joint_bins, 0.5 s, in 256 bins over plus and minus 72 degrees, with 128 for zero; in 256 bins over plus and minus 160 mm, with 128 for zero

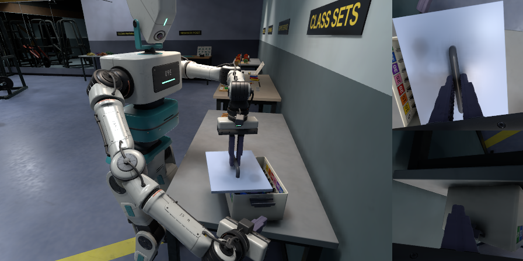R joints 49 34 -58 32 -39 74 -110, 592 -219 67, 26 90 -34, -96 28 0, 0. L joints 88 -7 -88 66 87 -91 9, 464 -99 185, 1 0 -100, -90 -44 0, 12. Torso joints 388. Base. Camera 616 -768 606, -38 83 -40, 91 41 -1

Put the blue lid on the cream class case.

128 128 128 128 128 128 128 0 125 135 128 117 125 131 110 0 128 128 128 128
